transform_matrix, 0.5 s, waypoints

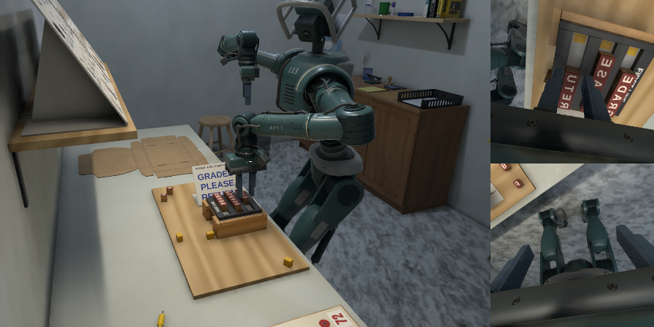R 272 -50 290, 0 0 -100, 0 -100 0, 110. L 305 371 105, 0 1 -100, 95 30 0, 27. Base. Camera 386 1398 628, -7 -92 -39, -100 7 1
right matrix: 1.000 0.000 0.000 0.272 0.000 -1.000 0.000 -0.050 0.000 0.000 -1.000 0.290; gripper: 0.110
left matrix: -0.304 0.953 -0.001 0.305 0.953 0.304 0.006 0.371 0.006 0.001 -1.000 0.105; gripper: 0.027
base: 0.000 0.000 0.000

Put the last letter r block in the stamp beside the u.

left matrix: -0.695 0.719 0.000 0.347 0.719 0.695 0.005 0.338 0.004 0.003 -1.000 0.155; gripper: 0.032
